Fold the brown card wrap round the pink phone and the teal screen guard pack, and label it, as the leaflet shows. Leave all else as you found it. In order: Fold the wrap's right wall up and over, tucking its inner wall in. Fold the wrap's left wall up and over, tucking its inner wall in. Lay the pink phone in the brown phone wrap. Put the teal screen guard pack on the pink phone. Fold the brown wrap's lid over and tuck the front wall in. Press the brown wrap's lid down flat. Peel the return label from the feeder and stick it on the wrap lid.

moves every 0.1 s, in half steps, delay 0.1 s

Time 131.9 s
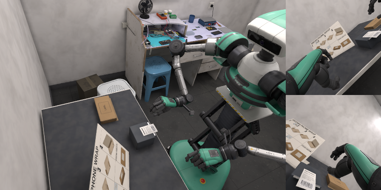C544 R532707424425557468447418478029t515525624i523570625m506569625r490540566l478539560e565658518 L575714357457590495590543511039t515490615i515416616m506457574r490460566l478461559e684644324

B490512507
B493508505
B497504503
hold
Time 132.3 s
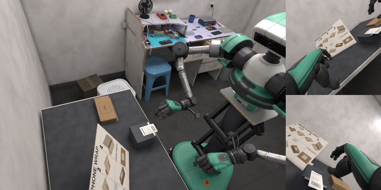C544 R537707420425557467447418477029t515525624i523570625m506569625r490540566l478539560e568658514 L581714353457590494589543513039t515490615i515416616m506457574r490460566l478461559e691644322

hold
hold
hold
hold
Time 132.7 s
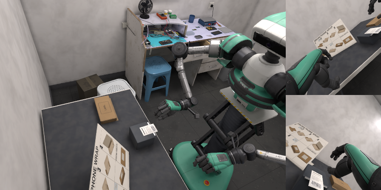C544 R536707420425558467447418477029t515525624i523570625m506569625r490540566l478539560e568658514 L580714353458590494589543513039t515490615i515416616m506457574r490460566l478461559e690644322

R518524508e511528510
R533550520500498500500e517544512
R535560523502498501500
R528556518
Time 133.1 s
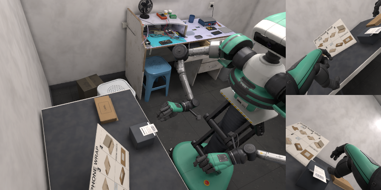C544 R541715423425558466447418477029t515525624i523570625m506569625r490540566l478539560e570665516 L580714353458590494589543513039t515490615i515416616m506457574r490460566l478461559e691644322

R518554508
R506550502
R494544498
R487538495
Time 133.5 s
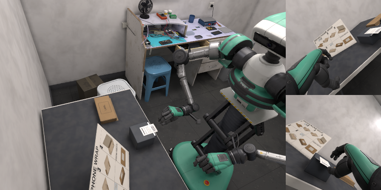C544 R543726424425557466448418476029t515525624i523570625m506569625r490540566l478539560e572671513 L581714353457590494589543513039t515490615i515416616m506457574r490460566l478461559e691644322

R482528492e500508481
R478518490
R476510490
R476504490
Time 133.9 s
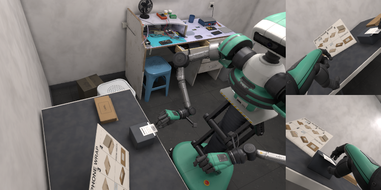C544 R538731422425557467448418476029t515525624i523570625m506569625r490540566l478539560e572672510 L580714353458590494589543513039t515490615i515416616m506457574r490460566l478461559e690644322

R475502487
R476502490
R486502493
hold
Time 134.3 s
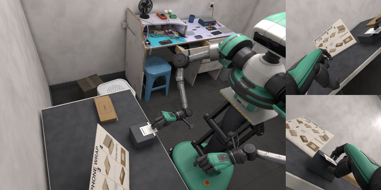C544 R534732419425558467448418476029t515525624i523570625m506569625r490540566l478539560e572673508 L580714353458590494589543513039t515490615i515416616m506457574r490460566l478461559e690644322

R500498500
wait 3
Rt500506500i500497500m500495500
hold
Ri500497501m500495500
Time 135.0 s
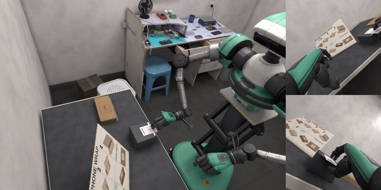C544 R534732419425558467447418476025t515527624i523568625m506567625r490540566l478539560e572673508 L580714353458590494589543513039t515490615i515416616m506457574r490460566l478461559e690644322

Rt500504500i500497501m500495500
Rt500504500i500496500m500495500
Rt500504500i500494500m500495500
Rt500504500i500494500m500495500
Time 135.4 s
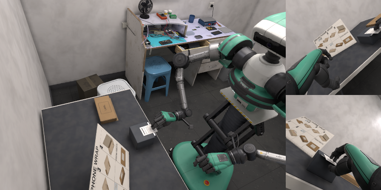C544 R534732419425558467447418476014t515533624i523564626m506560625r490540566l478539560e572673508 L580714353458590494589543513039t515490615i515416616m506457574r490460566l478461559e690644322

Rt500504500i500495500m500495500
Rt500504500i500494500m500495500
Rt500505500i500494500m500500499
Rt499505500i500494500
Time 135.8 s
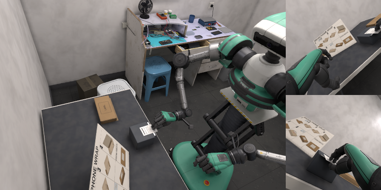C544 R534731419425557466448418476005t516538625i524557626m506557626r490540566l478539560e572672508 L581714353457590494589543513039t515490615i515416616m506457574r490460566l478461559e690644322

Rt499505500i500498499
Rt500503498i499496498m500497499
Rt501505497i499494497m500495499r500500498l500500498
Rt501506497m500494499r500500497l501500497
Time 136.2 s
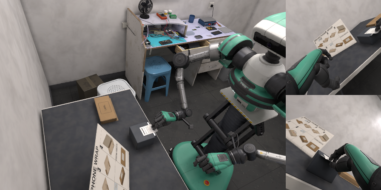C544 R534731419425557466448418476000t515542624i524556626m506557625r490540566l478539560e572672508 L581714353458590494589543513039t515490615i515416616m506457574r490460566l478461559e690644322

Rt501507498i499493498m500494499
R502502501500498500500t501507498i498493498m500494498r500500497l501501497
Rt501508497i498492497r500500497
Rt501509497i498491497m499493497l500500498
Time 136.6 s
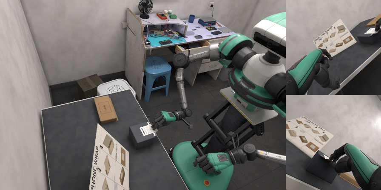C544 R534731419425557466448418476000t515543623i524555626m507555625r490540562l479540556e572672508 L581714353458590494589543513039t515490615i515416616m506457574r490460566l478461559e690644322

Rt501510496m499493496r500500497l500500498
Rl500500498
R502504501r500501497l500501498
Rl500501498
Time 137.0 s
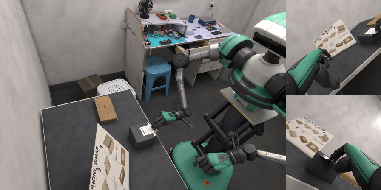C544 R534731419425557466448418476000t515544623i524555626m506555625r490540559l479540553e572672508 L580714353458590494589543513039t515490615i515416616m506457574r490460566l478461559e690644322

hold
Rr499501498l500501498
R502498501
R500490500
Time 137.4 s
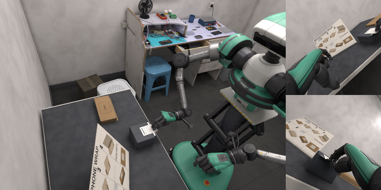C544 R533731419425557466448418476000t515544623i524555626m506555625r490542556l478542551e572672508 L580714353458590494589543513039t515490615i515416616m506457574r490460566l478461559e690644322

R498480499m500493497r500502499e493486502
R496474499
R495472496
R495468496
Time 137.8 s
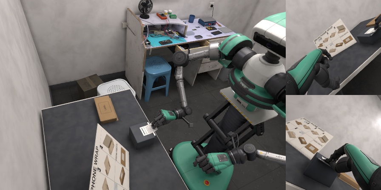C544 R533726419425557466448418476000t515543623i524554626m507554625r490543556l478542551e570669510 L580714353458590494589543513039t515490615i515416616m506457574r490460566l478461559e691644322

R494464498
R494460498
R496456499
R498454499e494474511
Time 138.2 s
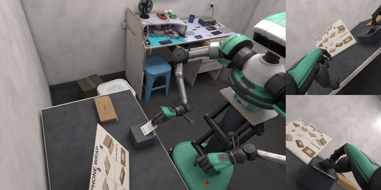C544 R532718418426557466448418476000t515543623i524554626m507554625r490543556l478542551e570665513 L580714353458590494589543513039t515490615i515416616m506457574r490460566l478461559e691644322

R500450500e492472510
R502448501e495474513
R502462501
R500478500
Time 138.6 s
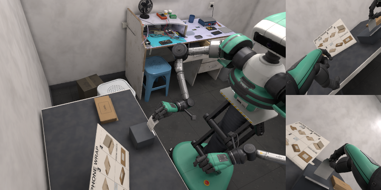C544 R532708418425557466448418476000t515543623i524554626m507554625r490543556l478542551e569660515 L580714353457590494589543513039t515490615i515416616m506457574r490460566l478461559e690643322

R500496500
hold
hold
Lt505498502i500497501m500500501
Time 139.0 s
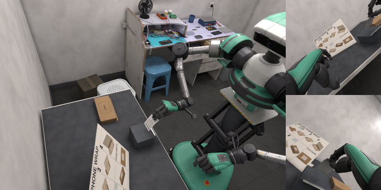C544 R532707418425557466448418476000t515543623i524554626m507554625r490543556l478542551e568660515 L580714353458590494589543513039t515490615i515416616m506457574r490460566l478461559e690643322

Lt529485503i501485501m499497518r500501505l500500501
Lt550463494i504463496m498472545r498491534l500500516
Lt552443478i507455489m498421544r494449554l493478541
Lt527432463i509459480m499401515r493405532l481436537
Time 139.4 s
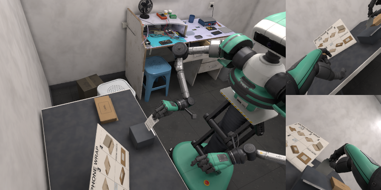C544 R532707418425557466448418476000t515543623i524554626m507554625r490543556l478542551e568660515 L580714353458590494589543513039t564459612i519381614m504430620r488451602l479460578e690643322

Lt493437461i508478485m500417483r493410502l479423513
Lt482461476i505490490r498443478l486441488
Rt502510496m499493496 Lt487484491i501500501m500490491l496477487
Lt495505505i494520517m500521514r501502501l501495496
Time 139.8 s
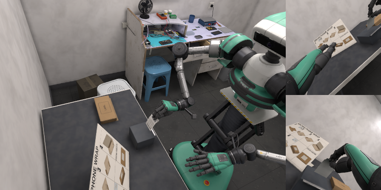C544 R532707418425557466448418476000t515543623i524554626m507554625r490543556l478542551e568660515 L580714353457590494589543513031t560399575i526358598m504348604r482358601l459383591e690643322

Lt494521512i490553530m500572519r503549520l503516510
Lt482535513i492581523m501600485r506591500l511559509
Lt470544502i497571509m502581456r507589462l517576480
Lt471536495i501541499m502538453r506552451l514558459
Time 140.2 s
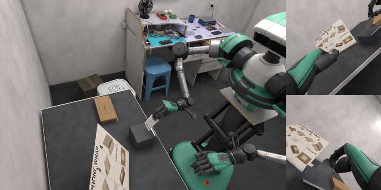C544 R532707418425557466448418476000t515543623i524553626m507554624r490543556l478542551e568660515 L580714353458590494589543513000t542430588i516434628m505449599r488446603l468440599e690643322

Lt480524493i501513498r502514467l510521461
Lt491510497i500504499m500501492
Lt496504498i500502500r500500494
Lt498503499i500505498m500500499 B501498500
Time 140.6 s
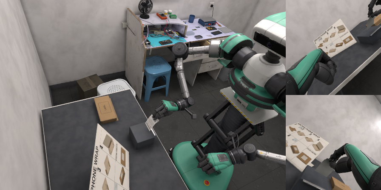C544 R532707418425557466448418476000t515543623i524553626m507554624r490543556l478542551e568660515 L580714353458590494589543513000t523454582i517448626m506456574r490460570l478461560e690643322

Ll500500499 B505493500
Lt499501499 B510486500
Lr500500499 B515478500
Li500498501 B520471500
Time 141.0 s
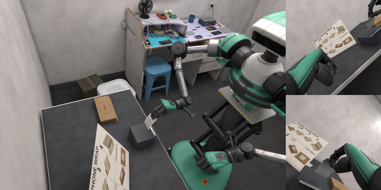C544 R527707422425557466448418476000t515543623i524553626m507554624r490543556l478542551e563660519 L575714356457590494589543513000t521456580i518454624m506457574r490460567l478461560e685643326

Li500498501 B525465500
B529459500
B532453499
B535449499
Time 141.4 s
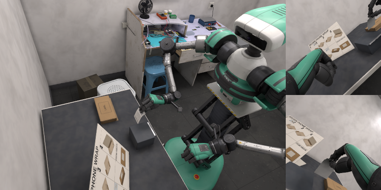C544 R508707433425557466448418476000t515543623i524553626m507554624r490543556l478542551e545660530 L557714368457590494589543513000t521456580i518452624m506457574r490460566l478461560e666643337

B538446500
B540444500
B540443500
B540443499
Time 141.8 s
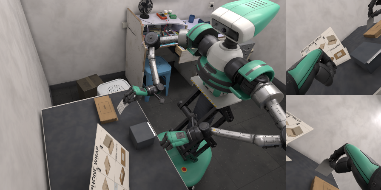C544 R483707449425557466448418476000t515543623i524553626m507554624r490543556l478542551e520660546 L531714383458590494589543513000t521456580i518452624m506457574r490460566l478461560e641643353

B539444499
B537446500
B535449500
Rt502509497 B533453500
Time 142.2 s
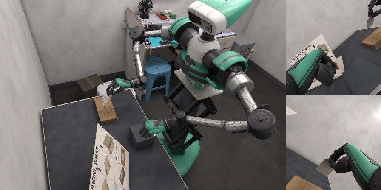C544 R459708464425557466448418476000t515543623i524553626m507554624r490543556l478542551e496660561 L507714399458590494590543513000t521456580i518452624m506457574r490460566l478461560e617643368

B530458500
B525464500
B520471499
B516478499
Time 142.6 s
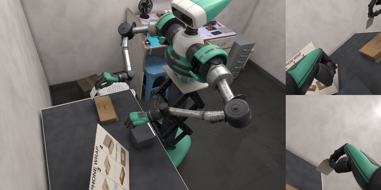C544 R442708475426557466448418476000t515542623i524553626m507554624r490543556l478542551e480660571 L490714409458591494590543512000t521456580i518452624m506457574r490460566l478461560e601643378

B511485500
B505492500
hold
hold
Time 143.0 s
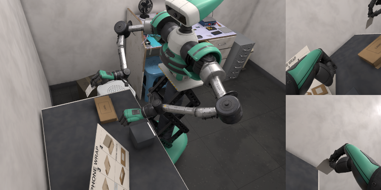C544 R438708477425557466448418476000t515542623i524553626m507554624r490543556l478542551e475660574 L486714412458590494590543512000t521456580i518452624m506457574r490460566l478461560e596643381

R504498499500502500500
hold
hold
hold
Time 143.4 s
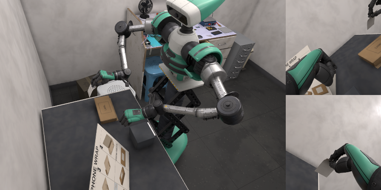C544 R438707477425557467448418477000t515542623i524553626m507554624r490543556l478542551e475660574 L486714412458590494589543512000t521456580i518452624m506457574r490460566l478461560e596643380

hold
hold
R510504495500472500500 L468510538504520489500
R518512489500444500500 L433522576507538475500
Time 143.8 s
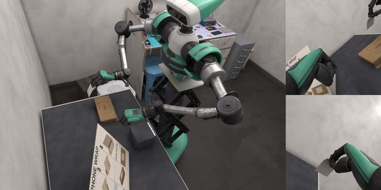C544 R440708476428557461450418473000t515543623i524553626m507554624r490543556l478542551e476659576 L484715415460592498591540508000t521456580i518452624m506457574r490460566l478461559e592643380

R518516489500432500500e510466552 L418526596509546469500
R518518489498432499500e508470539 L421526595509546469500
R518516489501438498500e510486531 L430522581507540473500e352442538
R518514489503446499500e508496520 L442520569508534477500e363440559
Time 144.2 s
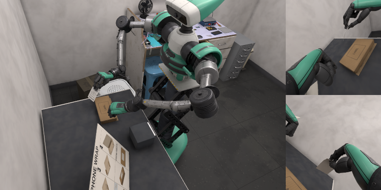C544 R444711473453557432468418453000t515542623i524553626m507554624r490543556l478542551e478654585 L468721435483598512596519478000t521456580i518452624m506457574r490460566l478461559e560634385

R518512489500448500500e497492501 L454516558507528481500e373434573
R519512488500442500500e489488482 L470506532503516491500e423452556
R520516486501434498500e485494465 Le474482521
R519516481501430498500e482502449 L500498500
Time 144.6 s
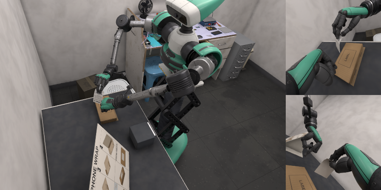C544 R449714470485556419490417444000t515542623i524553626m507554624r490543556l478542551e476653582 L462723443494598516593512466000t521456580i518452624m506457574r490460566l478461559e543624396

R522516478503430499500e478512429
R522516478503430499500e481518413
R519514481503436499500e489526409
R512510489503462499500
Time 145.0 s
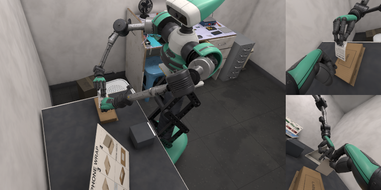C544 R455717465525557422518418446000t515542623i524553626m507554624r490543556l478542551e472656565 L462723443493598516593512466000t521456580i518452624m506457574r490460566l478461559e543624396

hold
R502500501500498500500
hold
hold
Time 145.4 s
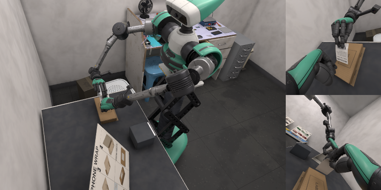C544 R456718465530558424521418446000t515542623i524553626m507554624r490543556l478542551e472657562 L462723443493598516593512466000t521456580i518452624m506457574r490460566l478461559e543624396

R501506498
R499512497
R498514499
R498514499
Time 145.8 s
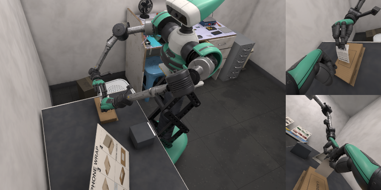C544 R455720465530558424521418446000t515542623i524553626m507554624r490543556l478542551e473659561 L462723443493598516593512466000t521456580i518452624m506457574r490460566l478461559e543624396

R498516499
R498516499
hold
hold
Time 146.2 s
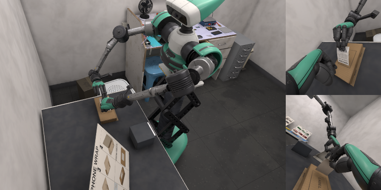C544 R455723465530557424521418446000t515542623i524553626m507554624r490543556l478542551e473661559 L462723443493598516593512466000t521456580i518452624m506457574r490460566l478461559e543624396

hold
hold
hold
R501498496501500498500
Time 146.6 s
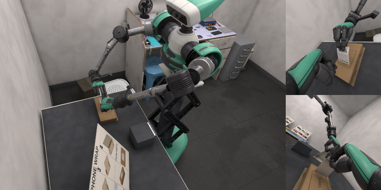C544 R455723465530558424521418446000t515542623i524553626m507554624r490543556l478542551e473661559 L462723443493598516593512466000t521456580i518452624m506457574r490460566l478461559e543624396

R502498494501500496500
R503496492
R502496494
R502498494
